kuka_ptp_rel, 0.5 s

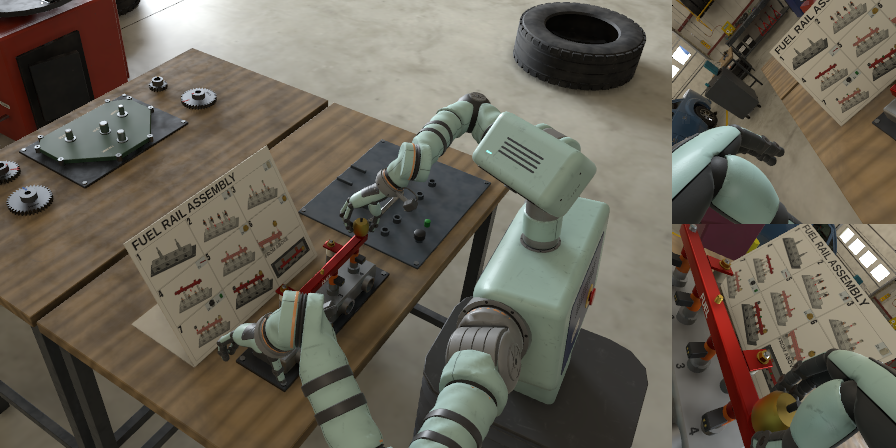R joints 84 59 -61 132 89 -95 97, 426 -73 161, 2 1 -100, 91 42 2, 32, tips 14 16 104, 21 60 105, 4 60 104. L joints -19 89 60 122 124 -104 60, 360 425 272, 0 0 -100, -100 0 0, 81, tips 13 10 103, 18 -89 104, 3 -89 105. Torso joints 238. Base. Camera -67 970 1170, 35 -67 -66, -87 -49 3

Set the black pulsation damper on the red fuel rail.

R: PTP_REL {A1 -0.18, A2 0.20, A3 0.04, A4 0.17, A5 -0.10, A6 0.09, A7 -0.08}
R: GRIP(37.8)
R: SET_thumb({thumb_x -0.1, thumb_y -3.3, thumb_z 0.1})
R: SET_index({index_x 0.1, index_y 3.8, index_z 0.1})
R: SET_middle({middle_x 1.0, middle_y 3.3, middle_z 0.1})
L: PTP_REL {A1 -0.03, A2 -0.12, A3 0.02, A4 0.07, A5 -0.02, A6 -0.03, A7 -0.02}
